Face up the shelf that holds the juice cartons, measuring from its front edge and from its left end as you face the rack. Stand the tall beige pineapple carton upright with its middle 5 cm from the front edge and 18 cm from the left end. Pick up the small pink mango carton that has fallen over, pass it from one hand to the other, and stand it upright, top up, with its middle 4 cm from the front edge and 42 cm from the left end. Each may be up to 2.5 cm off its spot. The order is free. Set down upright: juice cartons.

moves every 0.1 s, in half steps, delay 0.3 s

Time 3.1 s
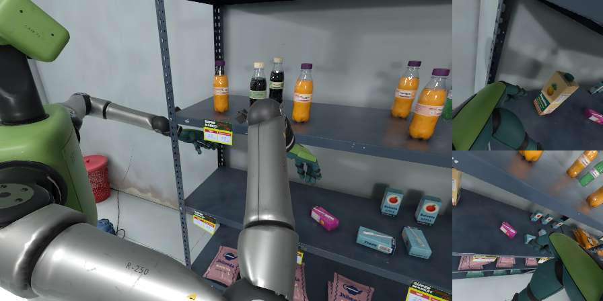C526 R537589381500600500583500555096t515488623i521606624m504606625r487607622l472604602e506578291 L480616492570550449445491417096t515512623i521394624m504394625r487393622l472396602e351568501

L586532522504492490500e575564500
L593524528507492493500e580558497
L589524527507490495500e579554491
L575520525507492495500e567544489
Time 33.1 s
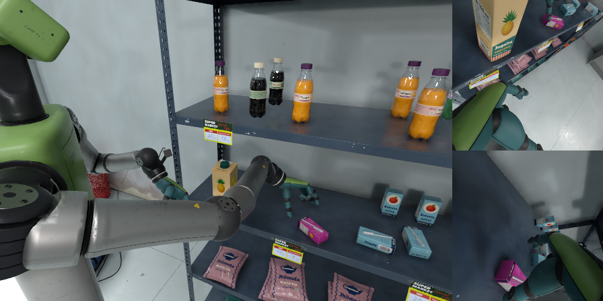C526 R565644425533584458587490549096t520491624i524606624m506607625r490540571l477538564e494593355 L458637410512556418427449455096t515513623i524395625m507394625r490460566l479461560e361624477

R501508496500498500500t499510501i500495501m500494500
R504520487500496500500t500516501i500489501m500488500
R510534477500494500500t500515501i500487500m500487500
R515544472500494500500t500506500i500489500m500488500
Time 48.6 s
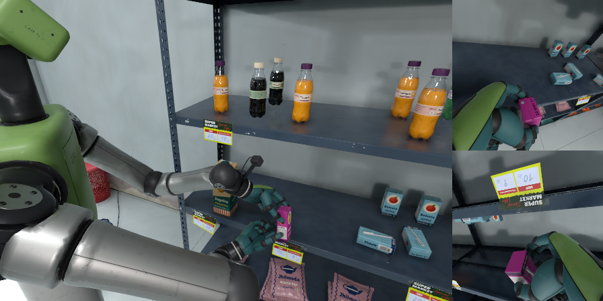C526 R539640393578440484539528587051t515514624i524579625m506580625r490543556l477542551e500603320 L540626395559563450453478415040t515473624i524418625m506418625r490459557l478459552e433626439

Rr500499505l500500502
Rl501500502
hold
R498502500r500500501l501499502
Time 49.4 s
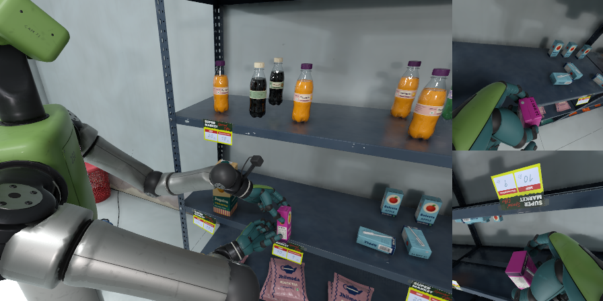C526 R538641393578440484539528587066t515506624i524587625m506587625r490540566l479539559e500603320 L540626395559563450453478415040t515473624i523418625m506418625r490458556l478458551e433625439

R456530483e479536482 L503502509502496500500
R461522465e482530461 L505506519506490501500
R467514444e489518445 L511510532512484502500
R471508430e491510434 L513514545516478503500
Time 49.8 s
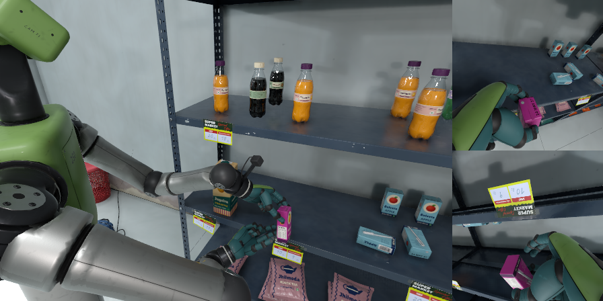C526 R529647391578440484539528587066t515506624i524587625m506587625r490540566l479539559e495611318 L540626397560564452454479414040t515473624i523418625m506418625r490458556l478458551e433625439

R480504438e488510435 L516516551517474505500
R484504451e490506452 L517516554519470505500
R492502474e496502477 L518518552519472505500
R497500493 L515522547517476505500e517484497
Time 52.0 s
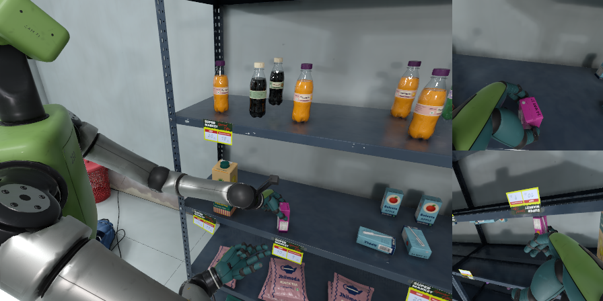C526 R523648376578440484539528587066t515506624i524587625m506587625r490540566l479539559e492614302 L545642420568573493491500400052t516480624i524413625m506413625r490458557l478459551e438621439

L448476481508496475500i500497500m500498500r500500503l501502504e467524515
L452456470516504474500t500501500i500502500m500502500r500500502l501502503e476512520
L459446465523508473500i500504500m500504500r500500502e485506518
L463446464525510474500r500500502l500500502e489502514
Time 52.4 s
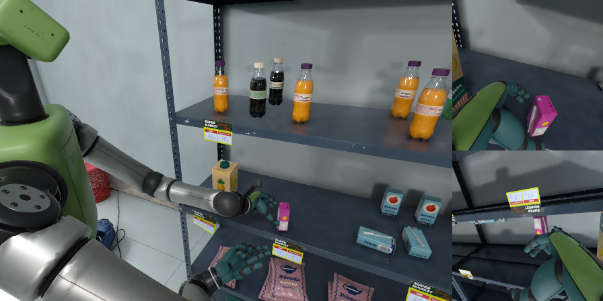C526 R523648376578440484539528587066t515506624i524587625m506587625r490540566l479539559e492614302 L536639417578562500497504400082t515500625i524403625m506403625r490460561l479460556e430627441

L468452470520510477500r500500502e491500515
L475462478515508482500r500500502e496498512
L488480488r500500502l500499501
L497494495503500496500
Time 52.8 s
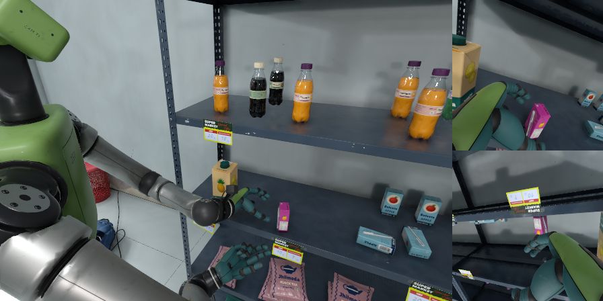C526 R523648376578440484539528587066t515506624i524587625m506587625r490540566l479539559e492614302 L527626410589545503492523403078t515500625i524407625m506406625r490460564l479462558e427628445

hold
hold
hold
hold
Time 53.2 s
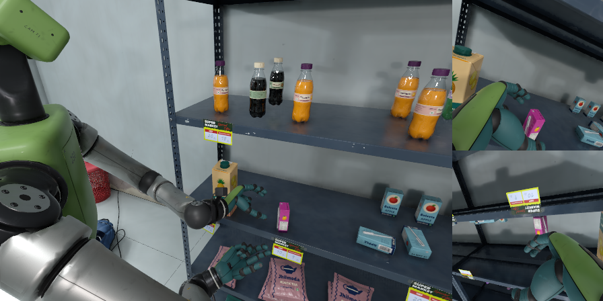C526 R523648376578440484539528587066t515506624i524587625m506587625r490540566l479539559e492614302 L526624409591542504492526404078t515500625i524407625m506406625r490460566l479461559e427628445

hold
hold
hold
hold
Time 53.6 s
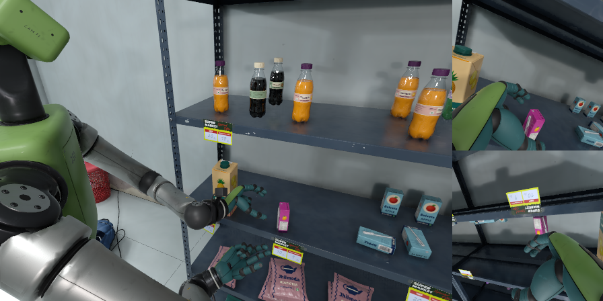C526 R523648376578440484539528587066t515506624i524587625m506587625r490540566l479539559e492614302 L526624409591542504492525404078t515500625i524407625m506406625r490460566l479461559e427628445

hold
hold
hold
hold
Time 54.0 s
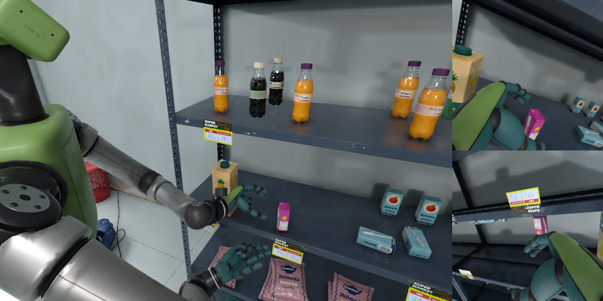C526 R523648376578440484539528587066t515506624i524587625m506587625r490540566l479539559e492614302 L526624409591542504492525404078t515500625i524407625m506406625r490460566l479461559e427628445

done
